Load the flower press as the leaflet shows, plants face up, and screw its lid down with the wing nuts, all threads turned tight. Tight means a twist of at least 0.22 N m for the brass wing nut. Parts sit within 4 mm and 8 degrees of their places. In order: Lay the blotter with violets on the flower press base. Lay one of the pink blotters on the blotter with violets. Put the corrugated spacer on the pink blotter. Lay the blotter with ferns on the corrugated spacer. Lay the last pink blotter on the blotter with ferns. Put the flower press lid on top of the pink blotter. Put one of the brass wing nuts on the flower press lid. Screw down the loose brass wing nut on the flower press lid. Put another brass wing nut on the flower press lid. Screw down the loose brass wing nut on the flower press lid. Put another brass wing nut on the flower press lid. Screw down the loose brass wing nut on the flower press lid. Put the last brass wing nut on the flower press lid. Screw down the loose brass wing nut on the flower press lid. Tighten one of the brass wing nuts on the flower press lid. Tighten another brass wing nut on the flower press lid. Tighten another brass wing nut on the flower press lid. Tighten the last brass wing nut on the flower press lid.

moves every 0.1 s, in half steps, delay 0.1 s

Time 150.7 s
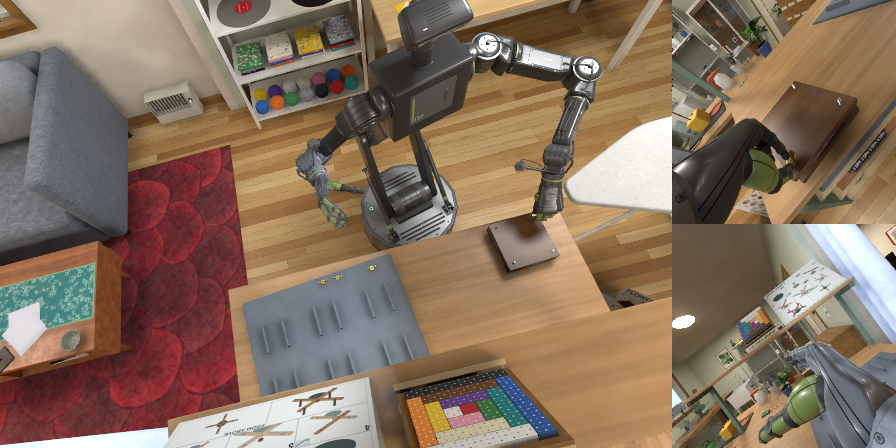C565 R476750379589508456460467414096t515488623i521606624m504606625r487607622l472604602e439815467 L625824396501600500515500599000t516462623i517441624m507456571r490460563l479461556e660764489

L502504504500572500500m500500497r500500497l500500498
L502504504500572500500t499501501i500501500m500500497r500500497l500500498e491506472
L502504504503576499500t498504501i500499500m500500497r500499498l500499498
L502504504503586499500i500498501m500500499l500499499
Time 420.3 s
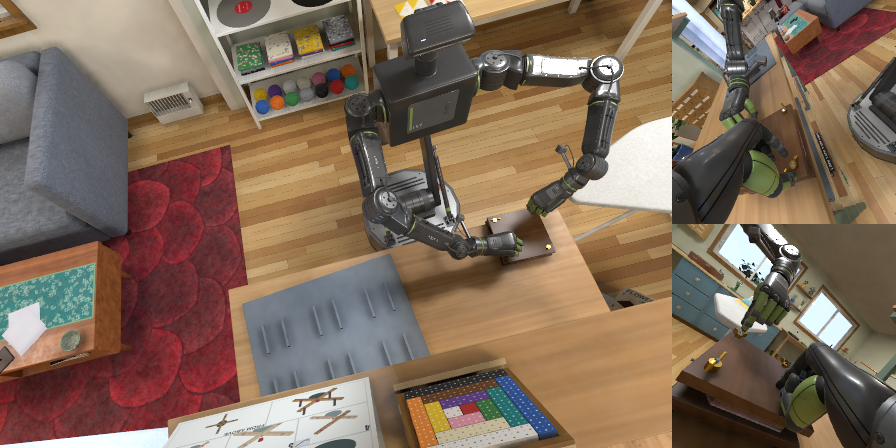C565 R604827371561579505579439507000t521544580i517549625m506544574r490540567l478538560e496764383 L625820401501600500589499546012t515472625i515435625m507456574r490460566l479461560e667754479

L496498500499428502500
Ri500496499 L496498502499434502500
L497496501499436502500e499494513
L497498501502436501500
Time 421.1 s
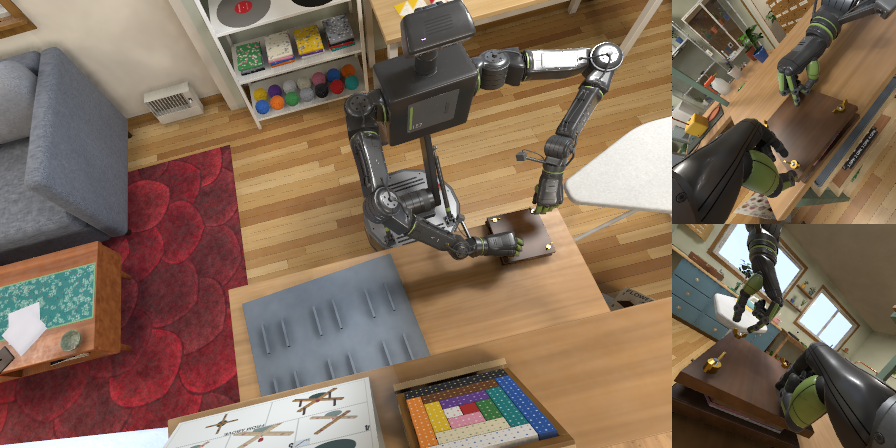C565 R605827371561579505579439507000t521544580i517548624m506544574r490540567l478538560e497763383 L625820401500600501507499600012t515472625i515435625m507456574r490460566l479461560e668752487

L498498499500404500500
L499498497500392500500e478506402
L499498497500384500500
L500500500500380500500e456506380
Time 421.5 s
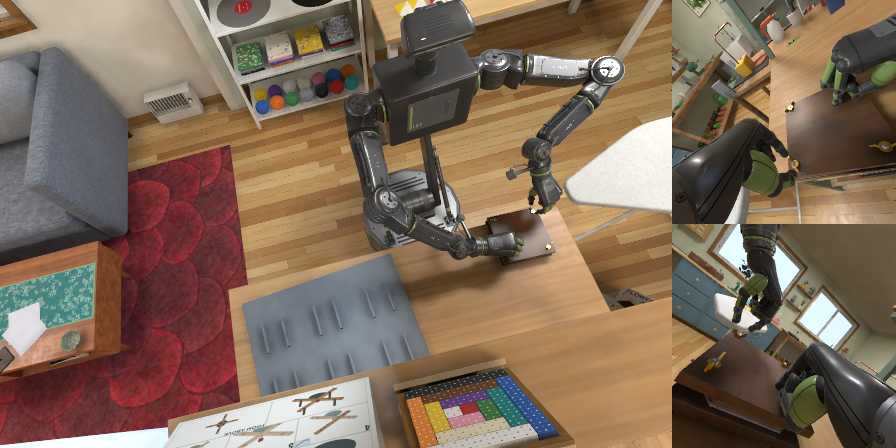C565 R605827371561579505579439507000t521544580i517548624m506544574r490540567l478538560e497763383 L625820401499600500442500582011t515472625i515435625m507456574r490460566l479461560e666753472

L499500502502380501500
L499498502503406499500
L496500502503452499500
hold
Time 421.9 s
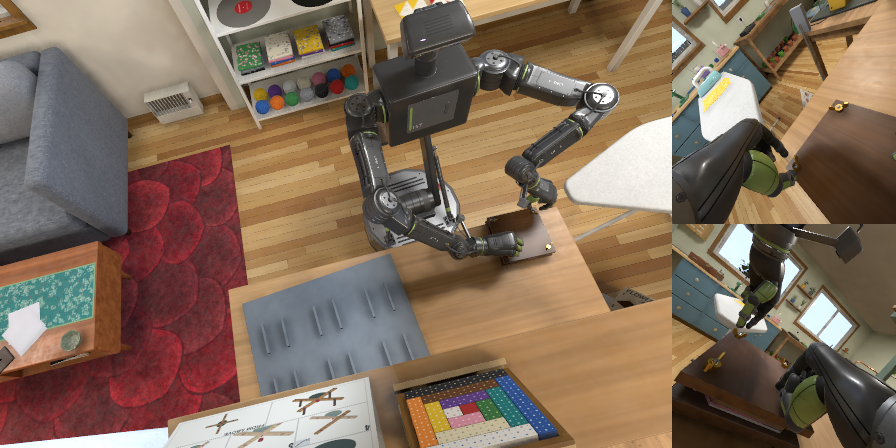C565 R605827371561579505579439507000t521544580i517548625m506544574r490540567l478538560e497763383 L625820400500600499401500510011t515472625i515435625m507456574r490460566l479461560e657756450

Ri500498499
hold
L500498500
Ri500499500 L500500500t500501500i500499500
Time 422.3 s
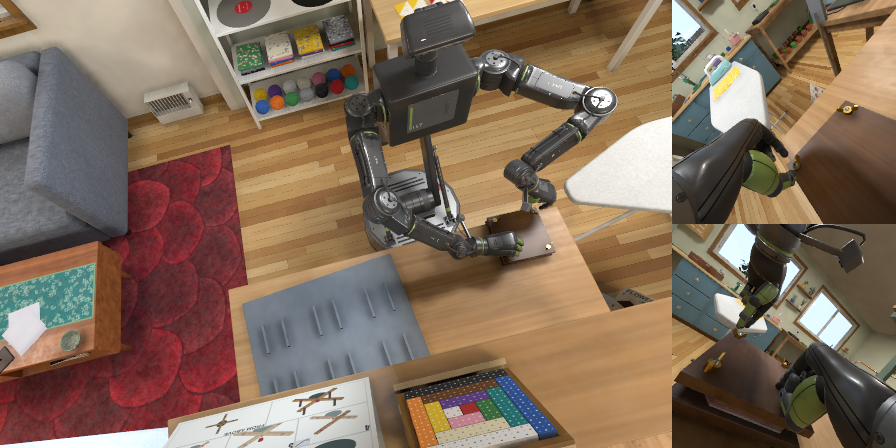C565 R605827371561579505579439507000t521544580i517548624m506544574r490540567l478538560e496763383 L625820401500600500400500508011t515472625i515435625m507456574r490460566l479461560e657756450

L498512499500490500500
L497522501500482500500
Ri500497499 L497524501500486500500
L498520499t500498500i500501500
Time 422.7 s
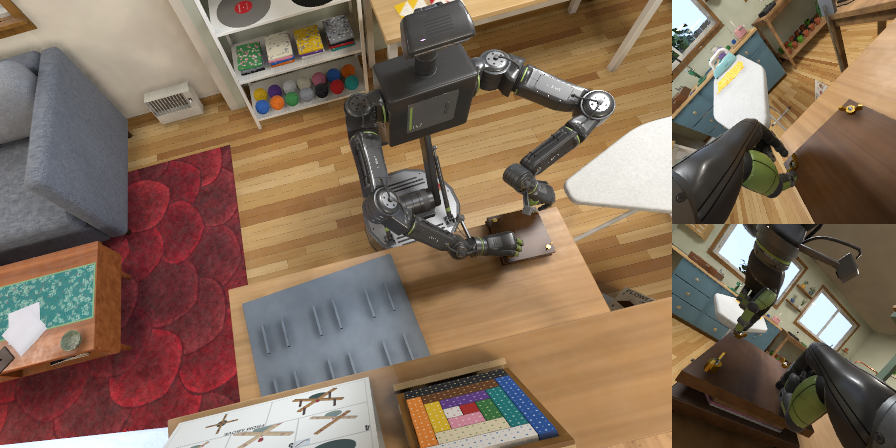C565 R604827371561579505579439507000t521544580i517549625m506544574r490540567l478538560e496763383 L624823401500600500400500500012t515472625i515434625m507456574r490460566l479461560e656758449

L500508500t501491498i501507499m500500499l500500499
L499500502500506500500t500497500i500503500m499500500l501500500
L499496502500544500500t501489497i501509497m500500499r500500499l500500499e515482522
Ri501496498 L500498500500586500500t500501500i500499500m500500501r500500501l500500501
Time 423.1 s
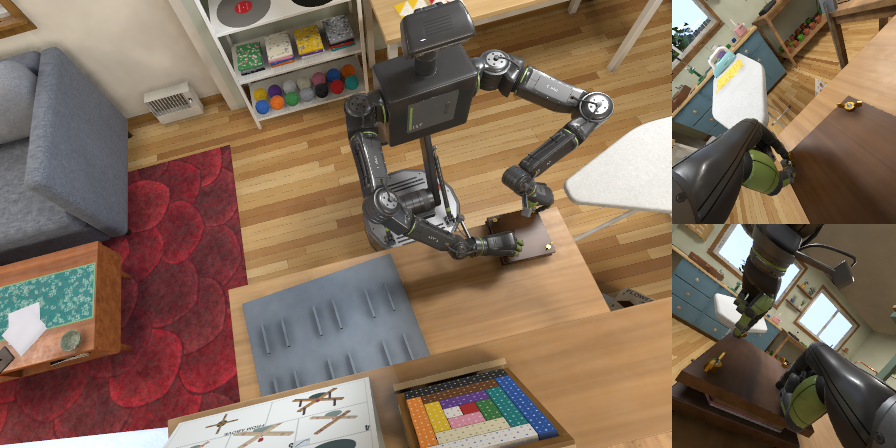C565 R604827371561579505579439507000t521544580i517549625m506544574r490540567l478538560e496763383 L624825400500600500400500505005t515467624i516438625m506456574r490460566l479461559e655759448

R499514502 L499498502500606500500t500503501i500498501
Ri501495498 L499498502500610500500t498503501i499497501r500500501e543478594
Ri501494498 L499498502500610500500t498497499i501503499m500500499r500500499l500500499
L497498501498608499500t498492498i501509498m500500497r500500497l501500497
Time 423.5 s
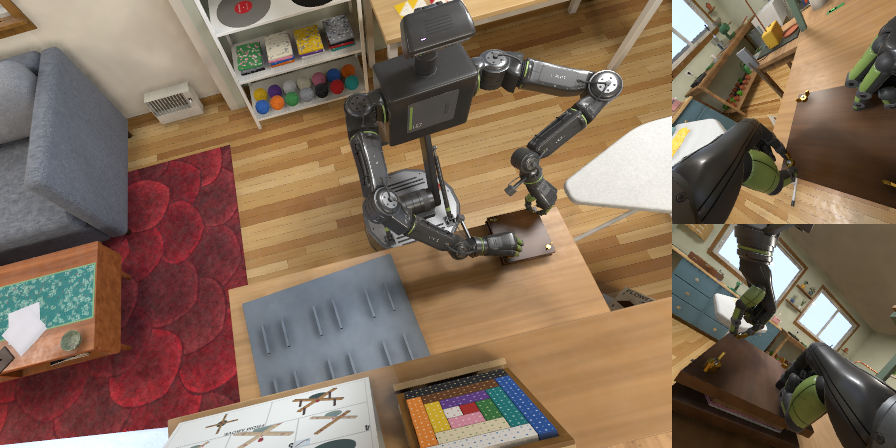C565 R605827371561579505579439507000t521544580i517549625m506544574r490540567l478538560e497763383 L625825400500600501432499573007t518468624i515436625m506456575r490460566l478461560e663754464

Ri501493498 L497498501498596499500t497494498i501507498
Ri501494498 L496498500498580499500m500500497r500500497l501500497
Ri501494498 L494496499499548502500t496497499i501505499m500500497r500500497
Ri501495498 L494496499499518502500t496498499i501505499m500500497r500500497l500500498
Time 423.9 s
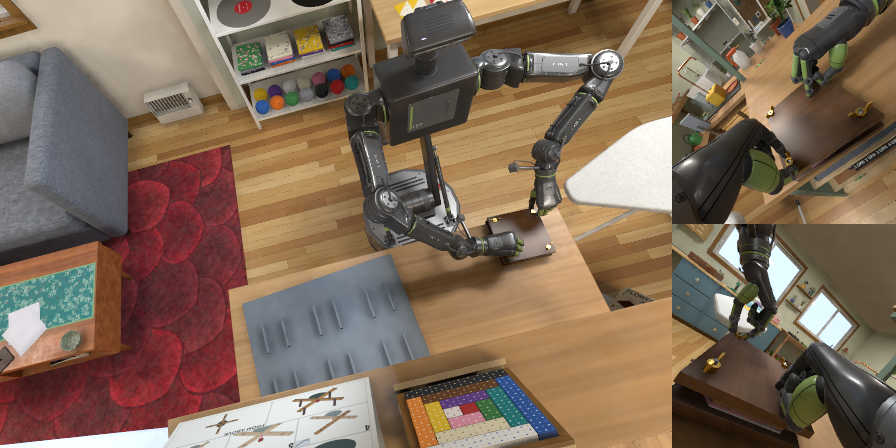C565 R605827371561579505579439507000t521544580i517548625m506544574r490540567l478538560e497763383 L625825401501600500489500599005t520466624i515437625m507456571r490460563l479461557e668753482

Lm500500497r500499498l500499498
Ri500496499 Li501504499
L493498500500504500500t495498500
Ri500497499 L496498500500518500500l500500501
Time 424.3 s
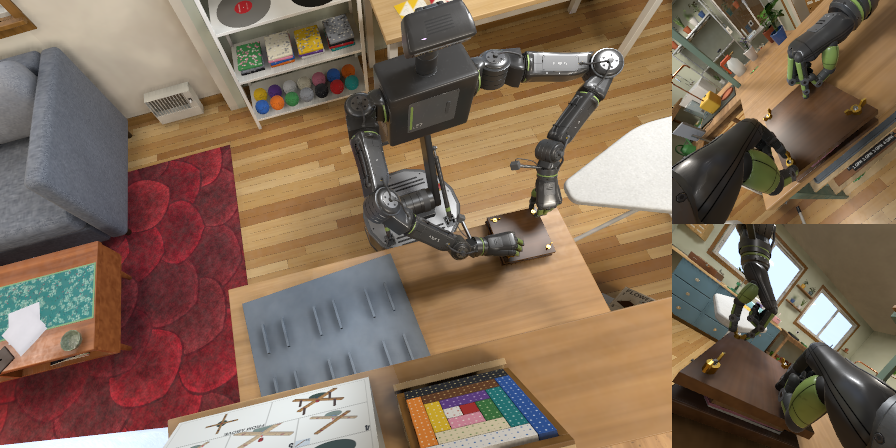C565 R605827371561579505579439507000t521544580i517548624m506544574r490540567l478538560e497763383 L625825400501600500493500600006t520467624i515437625m507456568r490459560l479460554e668753483

Re503508502 L496498500500532500500i501505499e501488510
L496498500500526500500i500504499
Lt495499499i501503499m500500501r499500501
L496498500
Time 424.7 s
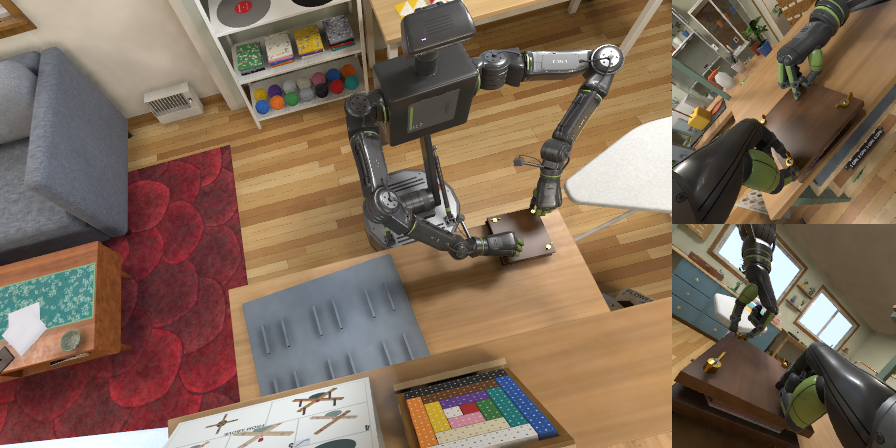C565 R605827371561579505579439507000t521544580i517548625m506544574r490540567l478538560e496764383 L625825400501600500508500600006t521467624i515437626m507456568r490459561l479460555e668751485

Lt494500500m500501502r500500502l500501501
L496498500502504501500t495498499i501504499
L496498500502516501500t495494498i501508498m499500500r500499500l501500500
L497498498500526500500m500500497r500500497l501499498
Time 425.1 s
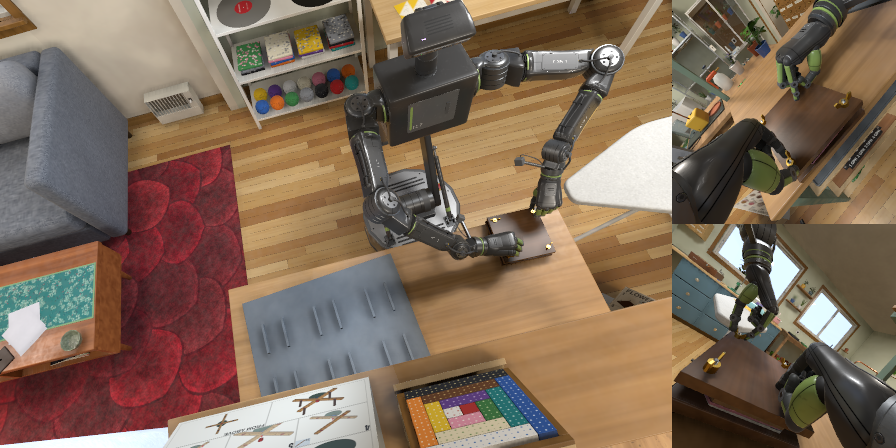C565 R605827371561579505579439507000t521544580i517548625m506544574r490540567l478538560e496763383 L625825400500600500510500599006t521467624i515437625m507457570r490459562l478461556e668751485

L497496498500520500500t494493498i501509498r500500497
L496496500t494492498i501509497m500500497r500500497l500499498
Lm500500497r500499497l500500498
Lt494494499i501507498l500499498
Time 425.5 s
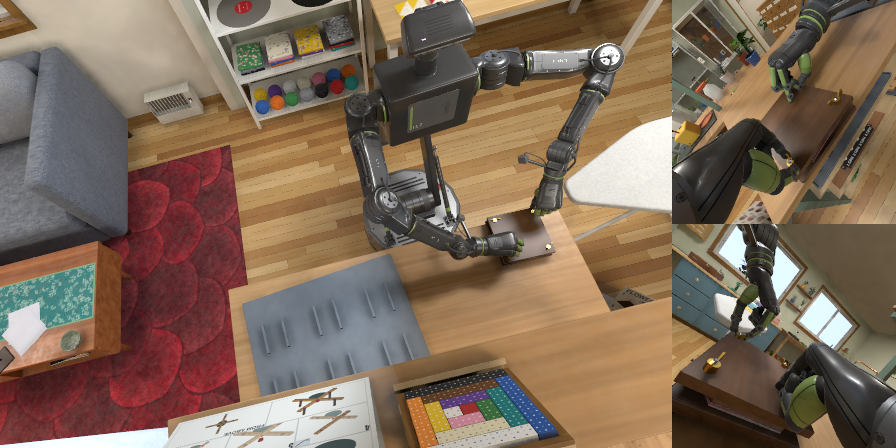C565 R605827371561579505579439507000t521544580i517548625m506544574r490540567l478538560e496763383 L626825400500600500521500598005t522467624i515438625m507456566r490459559l479459553e668750485

L496498500500504500500t494495499i501506499m500499498
L496498500500516500500t494496499
L496498500500526500500t493497499i501505499m500500501r500500501l500500501
L496498500500520500500t493498499i501504499m500500502l500501502
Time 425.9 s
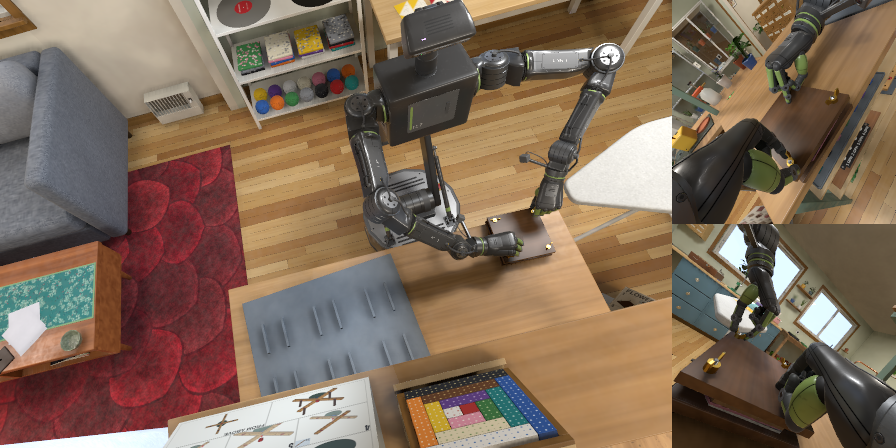C565 R605827371561579505579439507000t521544580i517548625m506544574r490540567l478538560e497763383 L626825400500600500530500595006t523467624i515437626m507456564r490458557l478459552e668750485

Lt492499499i500503499m500501503r500500503
L495498501m500500504r500501503l501501502
Lt491499500i500502499m500500504r500501503l501501502
Lt492499500m500500502
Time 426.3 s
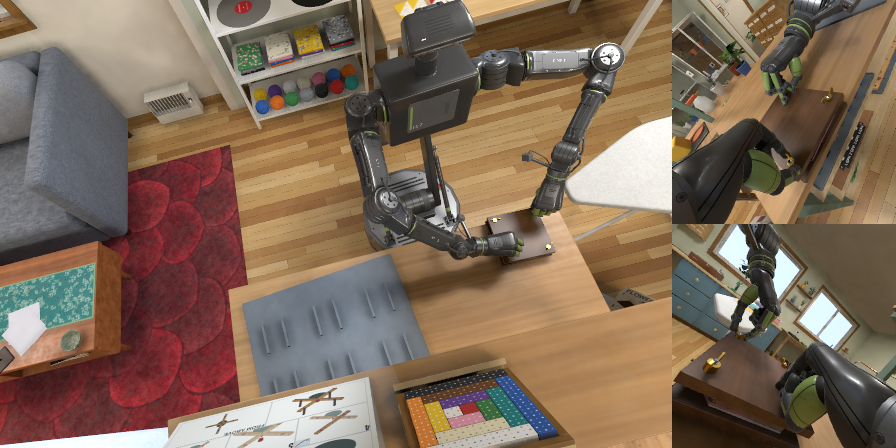C565 R605827371561579505579439507000t521544580i517548625m506544574r490540567l478538560e496763383 L626825400500600500532500595006t524468624i515437625m507456569r490459561l479460555e668750485

L495498501500494500500t492500500i500501500m500500502r500500502l500500502
L495496501500486500500t492502500i500499500m499500502r500500502l500500502
L495496501500478500500t492504500i500498500m499499503l500501504
R496512502 L495496501500472500500t492504500i500498500m500500502r500500502l500501503
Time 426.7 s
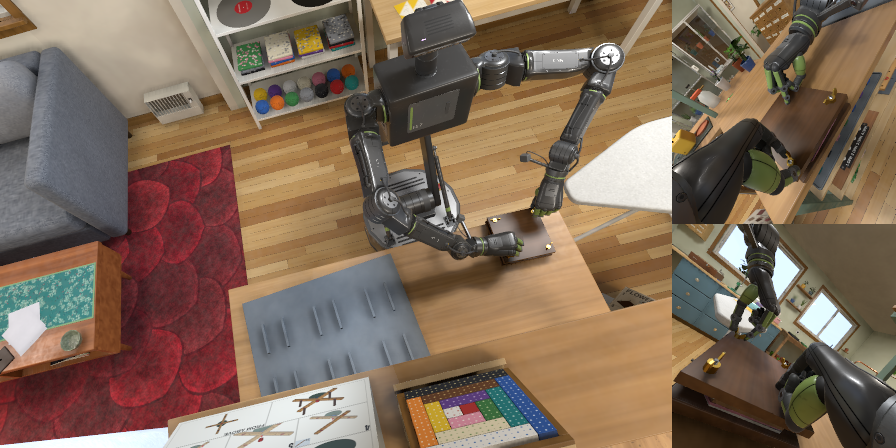C565 R605827371561579505579439507000t521544580i517548625m506544574r490540567l478538560e496763383 L626825400500600500523500597008t521469624i515436625m506456571r490459563l479461558e668751486

R496500502 L496494500500466500500t492504500i500498500m500500502r500500502
R495486501e492496498 L498492499500464500500t492503500m500500502
R489474498e481492496 L499480502500462500500r500501502
R480464498e478480494 L499464502500462500500t495500500
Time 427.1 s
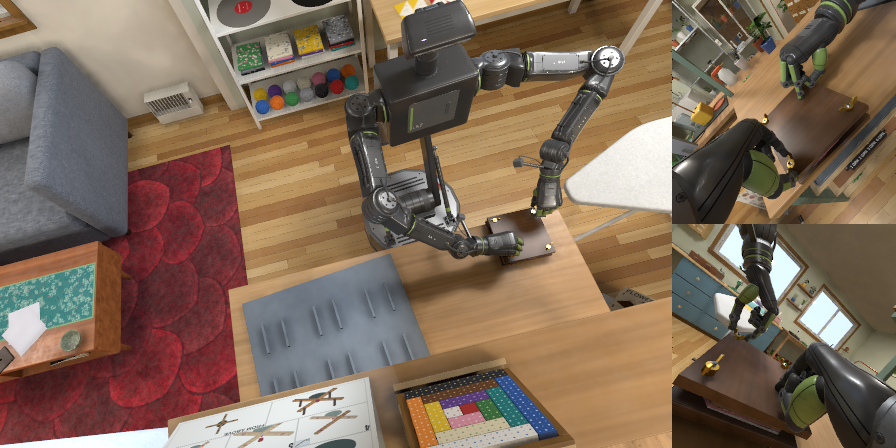C565 R604825371560580505580440507000t521544580i518545624m506544574r490540567l478538560e495763383 L625824400500600500500500600014t515474625i515434625m506456573r490459565l478461560e668751485

R464460498i500501500e469466494 L496456502500464500500m500500501
R447458495i500502501e453462494 L496450502500464500500t502505500i500494500
R432454491 L495442504500466500500t504509500i500490500e497480485
R421448489 L496432507502472501500e497474489
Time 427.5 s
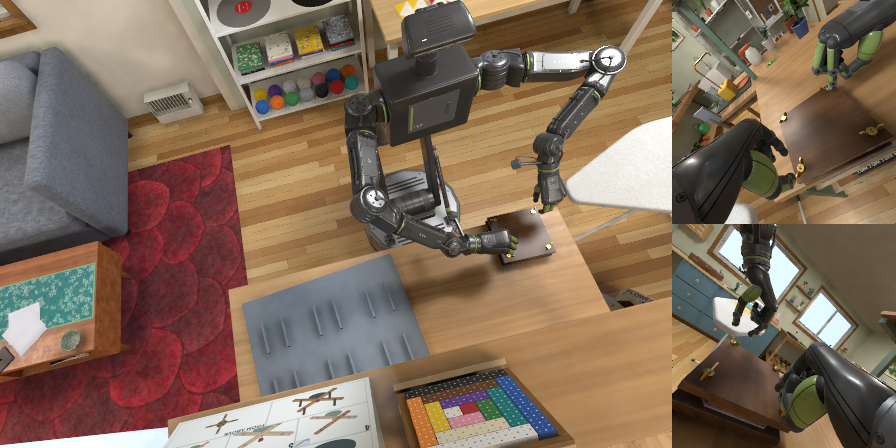C565 R594816369560580505580440507000t521544580i518546624m506544574r490540567l478538560e484755381 L625813400500600500469500595020t513478625i515429625m506456574r491460566l479461560e667749482

R418436485i499502501 L498420508501480498500e499470497
R416438486 L497424512501486498500e497474501
R419434488501502498500 L496434511500490500500
R421432489502506497500 L497450510500494500500
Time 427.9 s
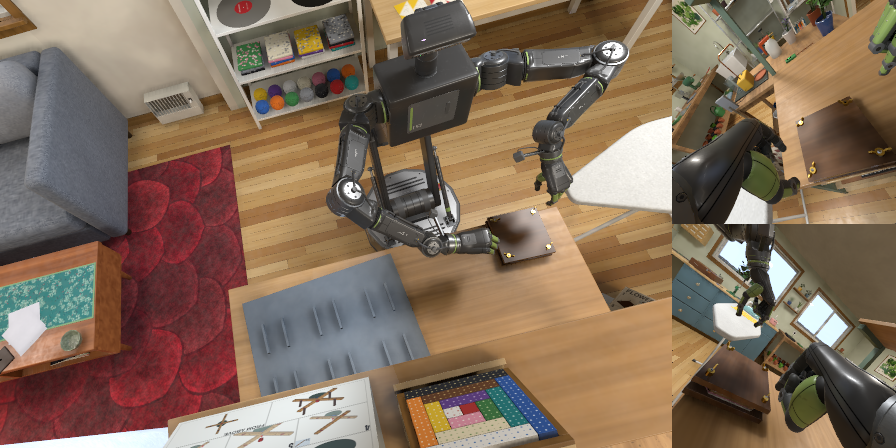C565 R576803366560580504579439506000t521544580i517548624m506544574r490540567l478538560e468742384 L625797402500600499458501591027t515482624i515424625m506456574r491460566l479461560e667743482

R424430488502514492500 L497472505
R425426489500520488500
R429424491498524487500
R431424492498526487500
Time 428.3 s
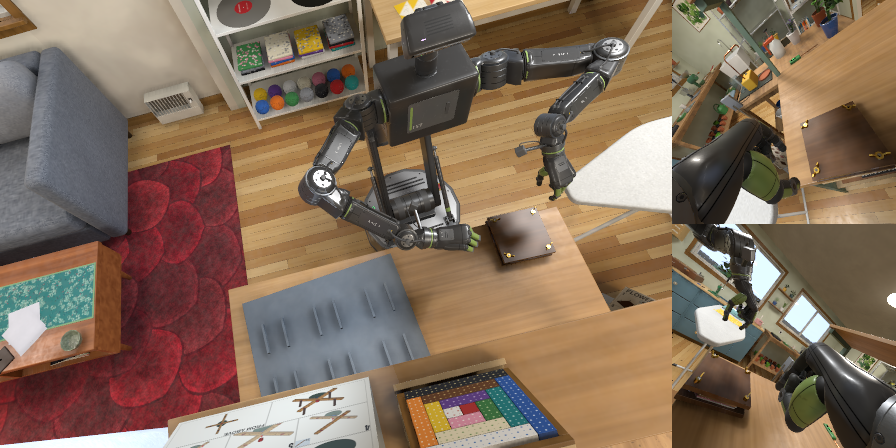C565 R562789363565576497576435497000t521544580i517548625m506544574r490540567l478538560e453737389 L625794403500600499457501590027t515482624i515424625m506456574r490460566l479461560e667742482

R431422492499526486500
R433420492498524487500
R433420492498524487500
R435422493498524487500
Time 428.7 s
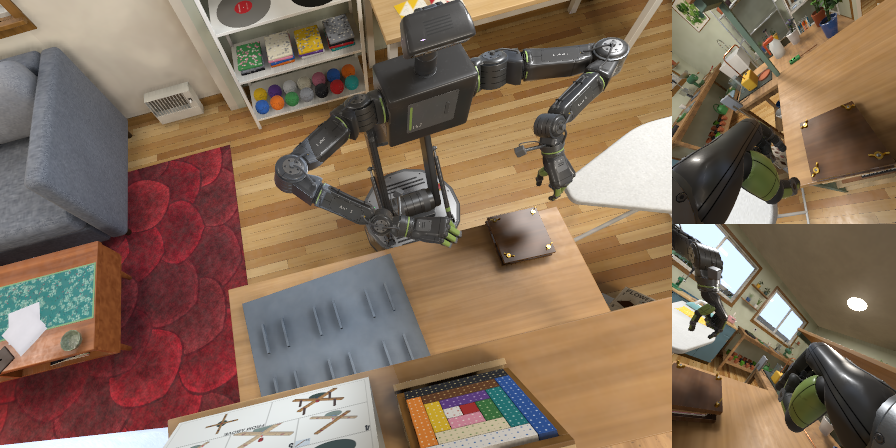C565 R548772360570569483567427485000t521544580i517548625m506544574r490540567l478538560e434738401 L625794403500600500457500590027t515482624i515424625m506456574r490460566l479461560e667742482

R436422491495524488500
R436422491495524488500
R435422493495524488500
R435420493495524488500
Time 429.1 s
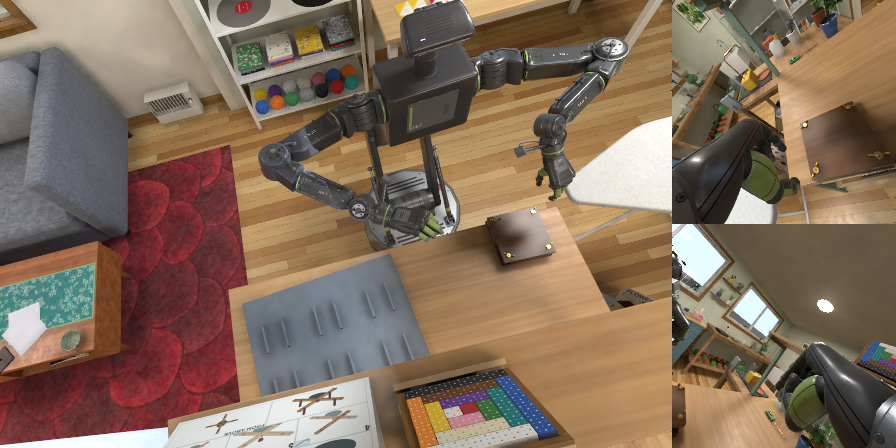C565 R534755357572562468556421475000t521544580i517548625m506544574r490540567l478538560e421740413 L625794403500600500457500590027t515482624i515424625m506456574r490460566l479461560e667742482

R435422493494524490500
R436422491493524489500
R436422491493524489500
R436422491492524491500
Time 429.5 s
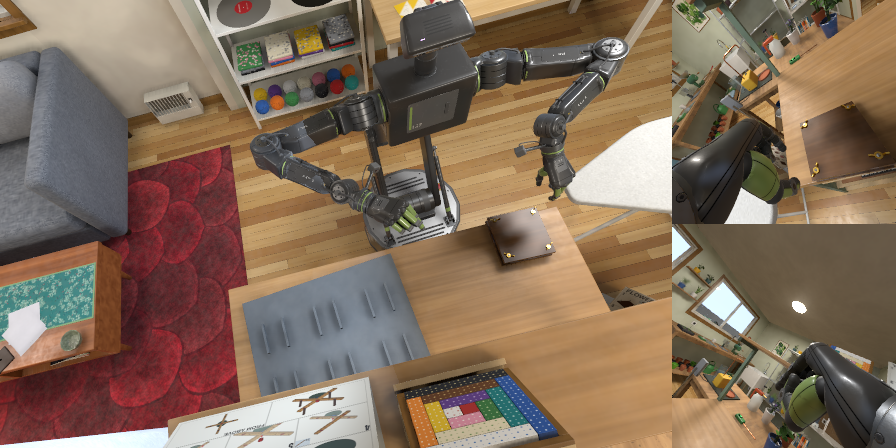C565 R518736354569553450543415469000t521544580i517548625m506544574r490540567l478538560e412744427 L625794403500600500457500590027t515482624i515424625m506456574r490460566l479461560e667742482

R435422493492524491500
R435422493492524491500
R435420493492526491500
R438420492491526492500
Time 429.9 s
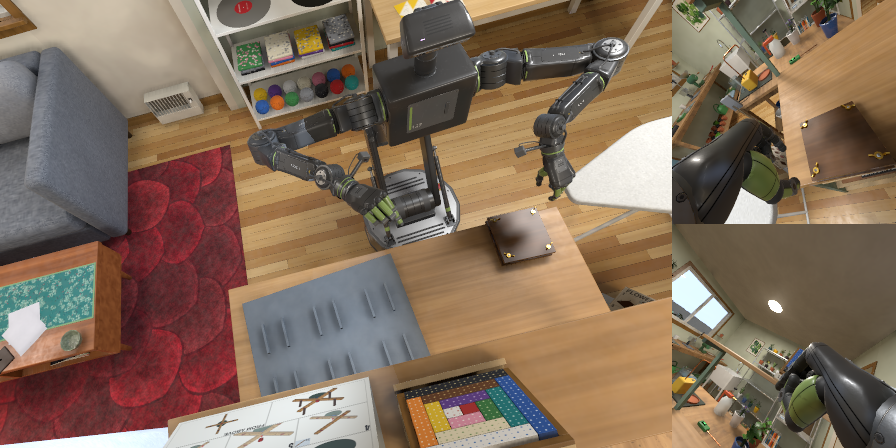C565 R505721351563545437532411468000t521544580i517548625m506544574r490540567l478538560e410747431 L625794402500600500457500590027t515482624i515424625m506456574r491460566l479461560e667742482

R441424494491524492500
R446432494491520492500
R455442495491518495500
R464454495493514496500
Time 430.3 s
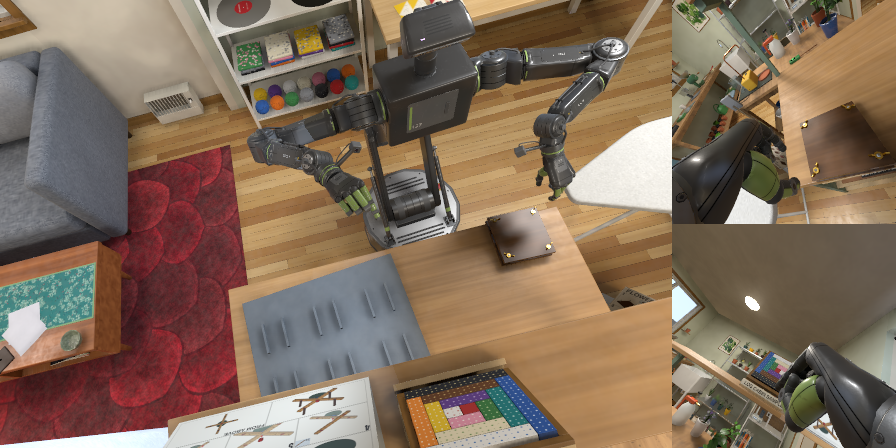C565 R491704349553537424521407469000t521544580i517548625m506544574r490540567l478538560e409748433 L625794402500600500457500590027t515482624i515424625m506456574r490460566l479461560e667742482

R476466498495510497500
R482476499497508498500
R492486502
hold
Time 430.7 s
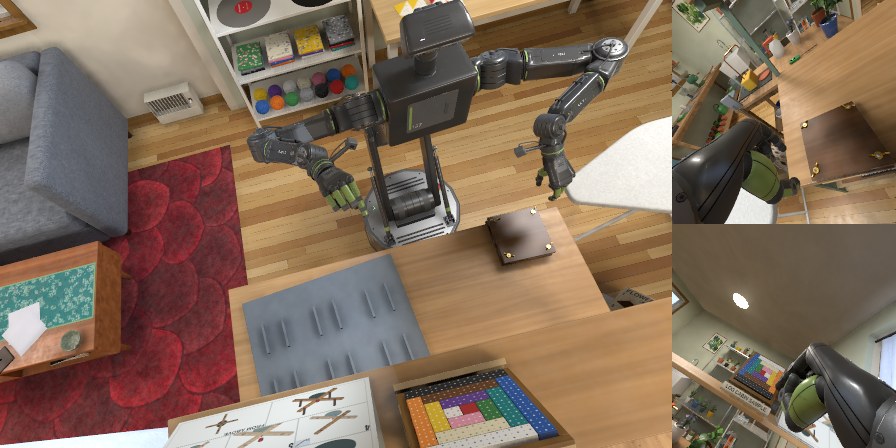C565 R487699348549534420518406471000t521544580i517548625m506544574r490540567l478538560e409747433 L625794402500600500457500590027t515482624i515424625m506456574r490460566l479461560e667742482

hold
R501498503
hold
hold
L502498501
R502498504 L503498502
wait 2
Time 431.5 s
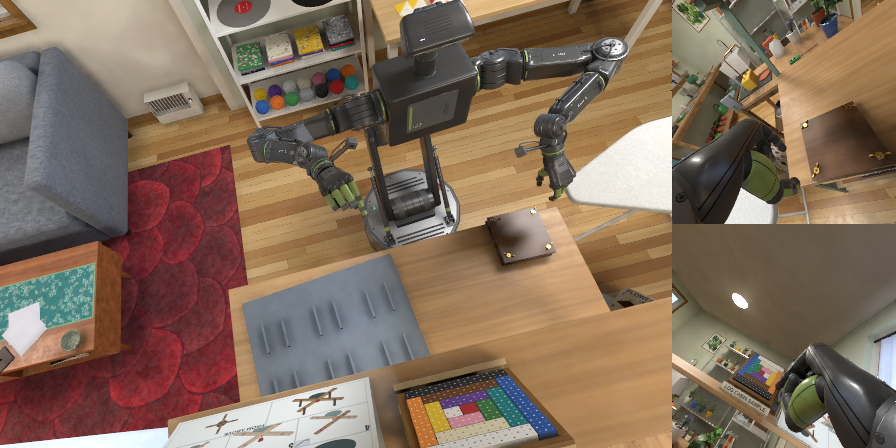C565 R487699348549534420518406471000t521544580i517548625m506544574r490540567l478538560e409747433 L625794402500600500457500590027t515482624i515424625m506456574r490460566l479461560e667742482

hold
B498501503
B491504513
B481507528
B471510543
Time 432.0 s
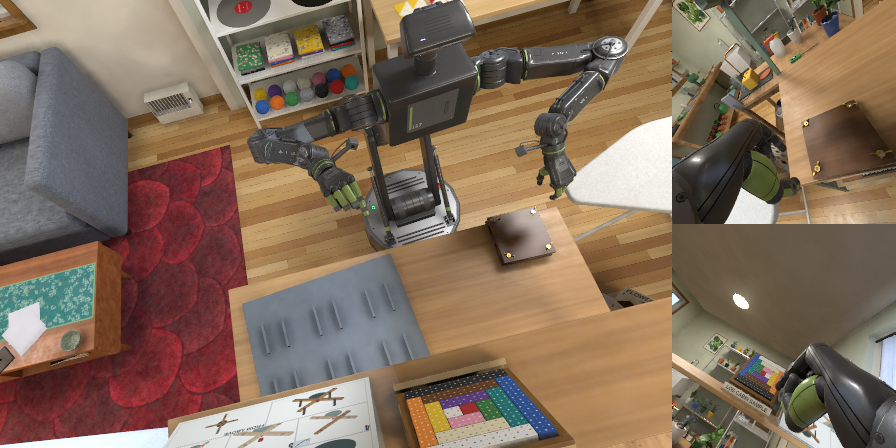C565 R489700347550535421518406470000t521544580i517548625m506544574r490540567l478538560e410747433 L626794404500600500456500590028t515482624i515424625m506456574r490460566l479461560e667742486

B462512555
B455514563
B451516569
B450516572
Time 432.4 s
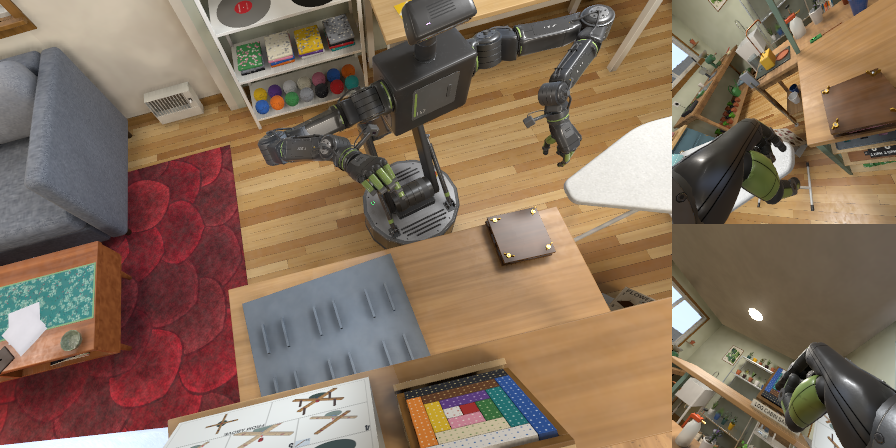C565 R515699363564534431523406475000t521544580i517548625m506544574r490540567l478538560e423747431 L639794443500600500440501580028t515482624i515424625m506456574r490460566l479461560e664742536

B450515572
B452515569
B457514563
B464512553
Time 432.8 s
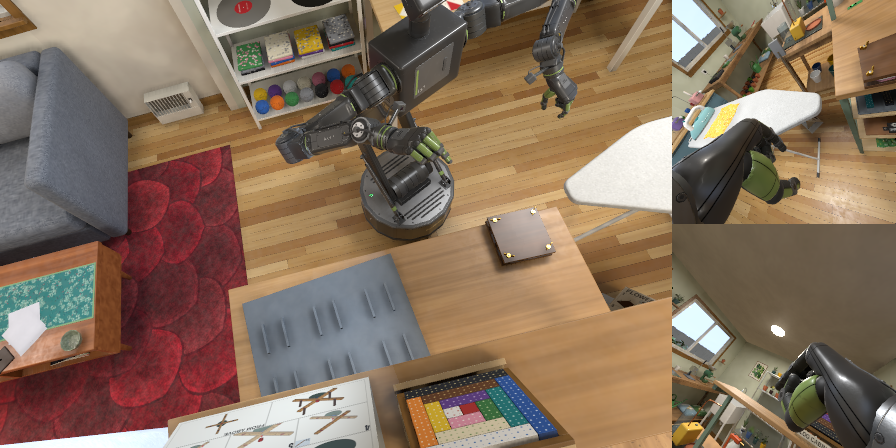C565 R539699381575534444528406479000t521544580i517548625m506544574r490540567l478538560e434747430 L646794483500600500426500568028t515482624i515424625m506456574r490460566l479461560e654742573

B472509541
B482506527
B492503513
hold
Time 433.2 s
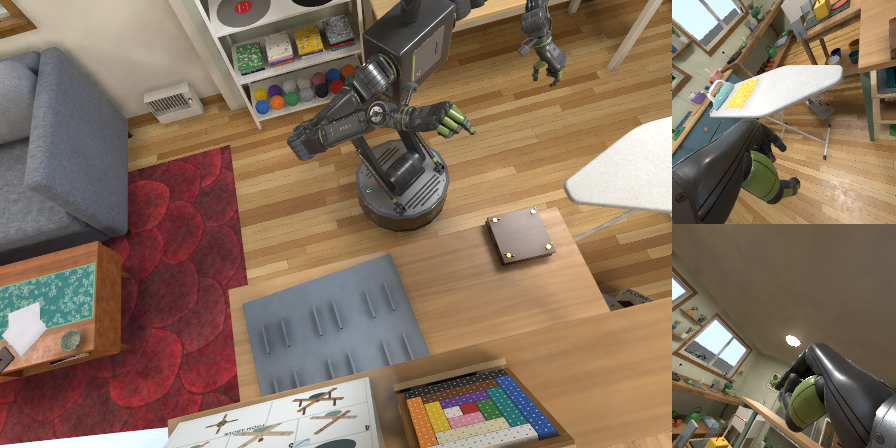C565 R552698397582534455530406484000t521544580i517548625m506544574r490540567l478538560e443747431 L645793513501600499418501557028t515482624i515424625m506456574r490460566l479461560e642742602

hold
hold
hold
hold
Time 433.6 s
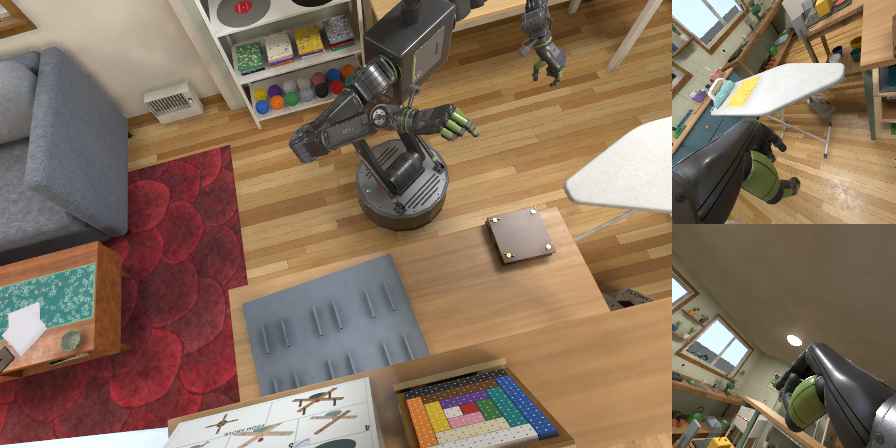C565 R553700395582535455530406483000t521544580i517548625m506544574r490540567l478538560e443747431 L645794511500600500418500557028t515482624i515424625m506456574r490460566l479461560e642742602

hold
hold
hold
hold
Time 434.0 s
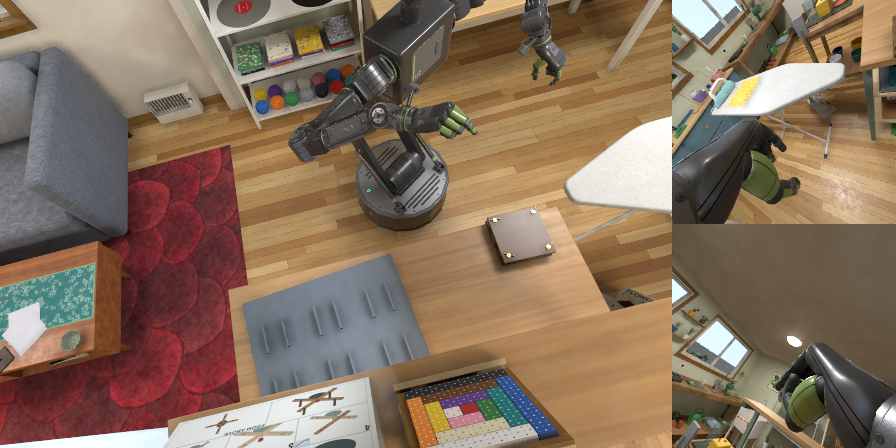C565 R553699396582534455530406483000t521544580i517548625m506544574r490540567l478538560e443747431 L645794512501600500418501557028t515482624i515424625m506456574r490460566l479461560e642742602

hold
Lt500502500i500497500m500500502
Lt500510502i501488502m499499517r499501509l501501503
Lt500520501i503481501m498481539r498493534l501501520
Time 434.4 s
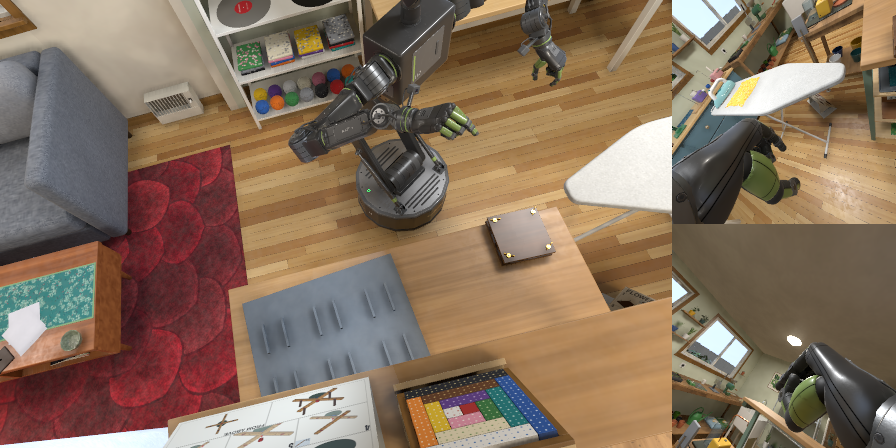C565 R553699396582534455530406483000t521544580i517548625m506544574r490540567l478538560e443747431 L645794512500600500418500557033t515486625i515420626m506457579r490461568l479462560e642742602

Lt500525498i505476498m498448546r497462553l498482543
Lt500520497i504485498m499445532r497440544l491448543
Li503490498m500458511r498446520l491437522
Lm500480500r501467501l495457501
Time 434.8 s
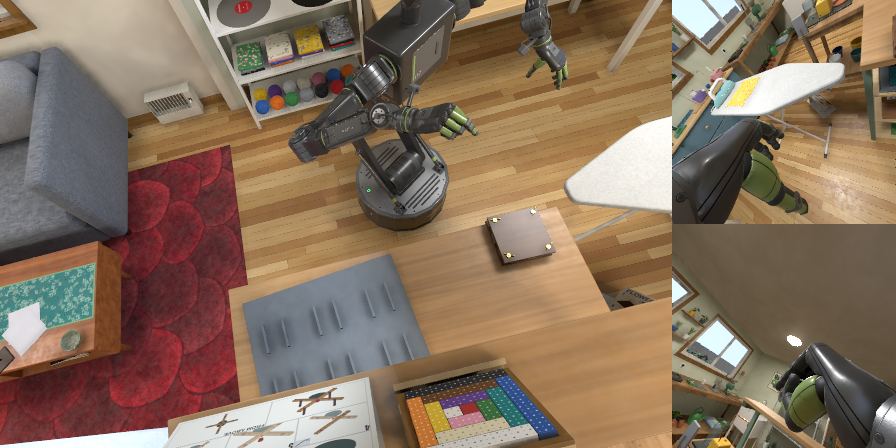C565 R553699396582534455530406483000t521544580i517548625m506544574r490540567l478538560e443747431 L645794512500600500418500557094t515510624i520397625m504406626r487416623l474429609e642742602

Lr501486498l501483494
Lr501493499l501492496
hold
L500496500
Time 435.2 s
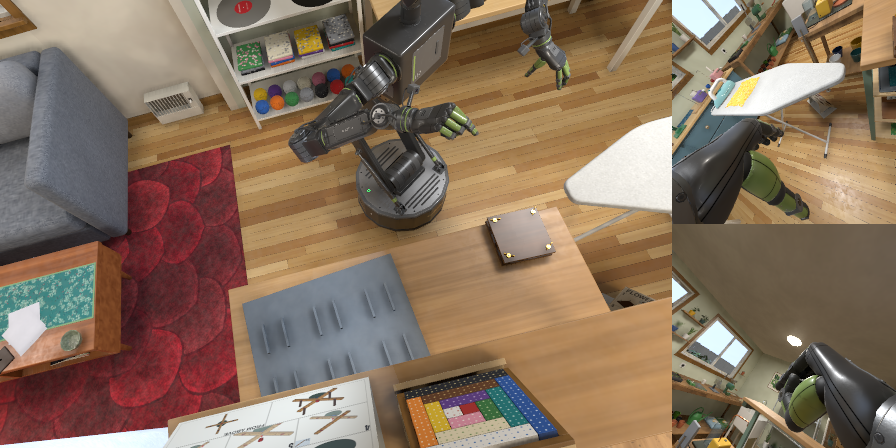C565 R553699396582534455530406483000t521544580i517548625m506544574r490540567l478538560e443747431 L645794512500600500418500557096t515512623i521395624m504394625r488394622l472400604e642742602

L503494495498498499500
L506492490495498497500
L510490483492496498500e505510487
L513488477492494498500e509514484
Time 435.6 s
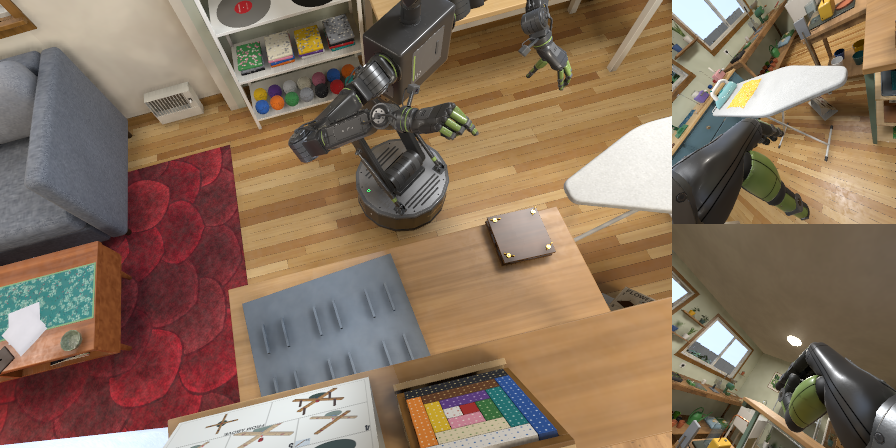C565 R553699396582534455530406483000t521544580i517548625m506544574r490540567l478538560e443747431 L646793510502600497417503556096t515512623i521395624m504394625r488393622l472396603e642742601

L517486471489494498500e509514480
L518480464486492496500e510516478
L520478461483490497500e510520474
L520478456479488500500e510522474
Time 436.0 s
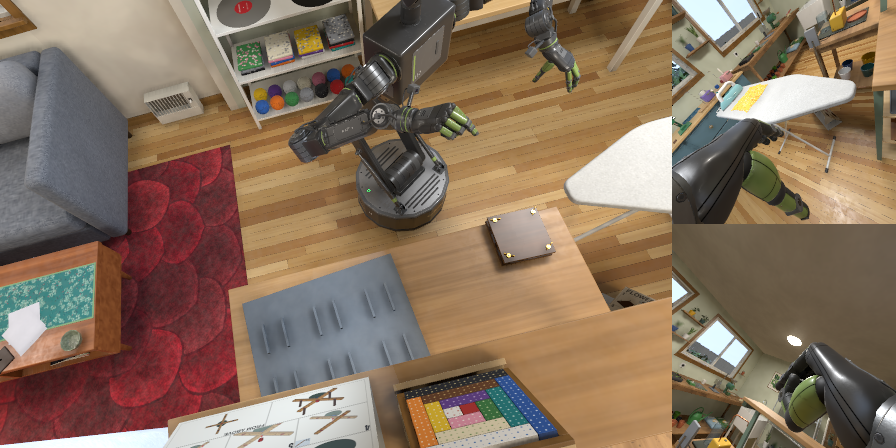C565 R553699396582534455530406483000t521544580i517548625m506544574r490540567l478538560e443747431 L651789501504599487414510550096t515512623i521395624m504394625r488393622l472396603e645746595

L524476454477488500500e510530471
L528476451476486502500e511536469
Re499500502 L530478452474482506500e508542466
L532478456471478506500e506550469
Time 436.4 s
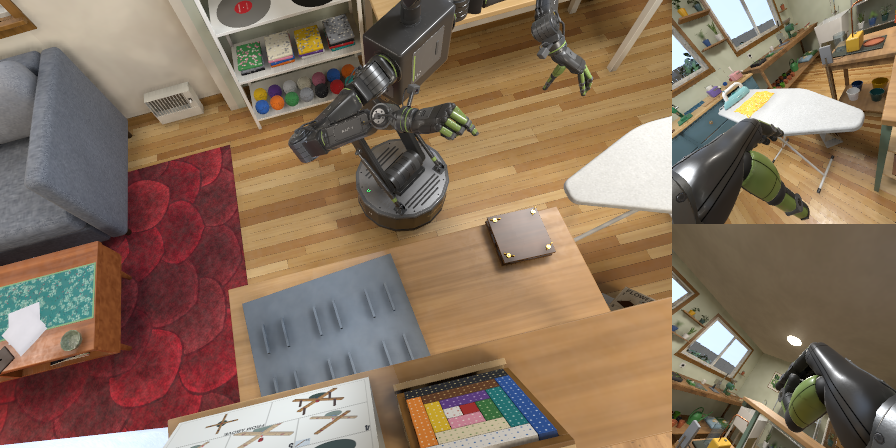C565 R553699396582534455530406483000t521544580i517548625m506544574r490540567l478538560e443747431 L657784489504595470409515538096t515512623i521395624m504394625r488393622l472396603e647753589

L536482461469476510500e503556471
L542488467470474513500e499562469
L551496476469470517500e494570474
L558506487468464519500e490574478
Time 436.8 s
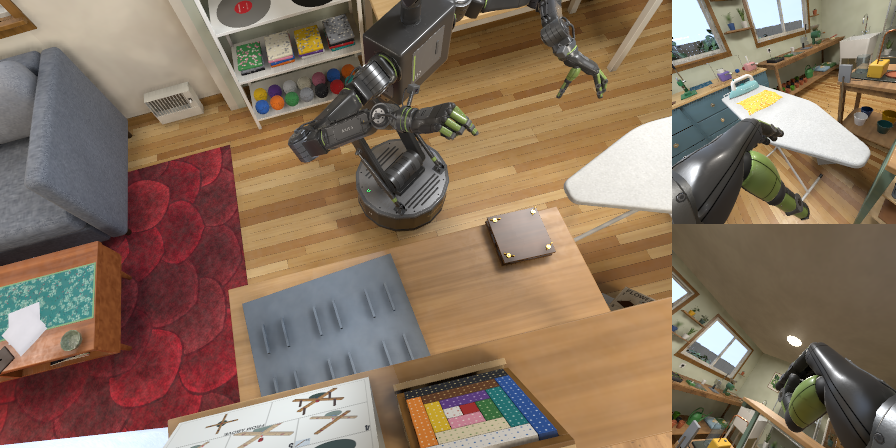C565 R553699396582534455530406483000t521544580i517548625m506544574r490540567l478538560e442747431 L664782481503588453403513519096t515512623i521395624m504394625r488393622l472396603e647763584

L564516500469460522500e484574479
L572530516470458524500e478578485
L576546532473454526500e472580493
L577562551477450528500e465580496
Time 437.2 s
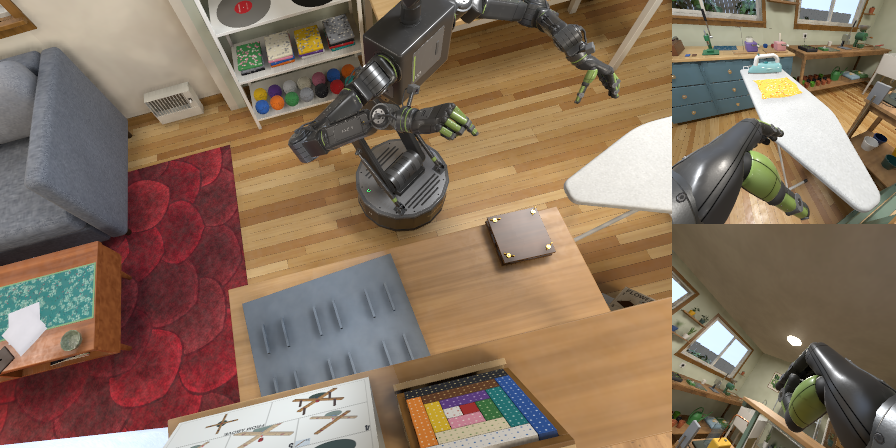C565 R553699396582534455530406483000t521544580i517548625m506544574r490540567l478538560e442747431 L679787481505576435401496487096t515513623i521395624m504394625r488393622l472396603e644779579

L577578567479446529500e460578502
L573594586480442530500e455576506
L567602603483436529500e451572509
L558606621484428528500e450564511
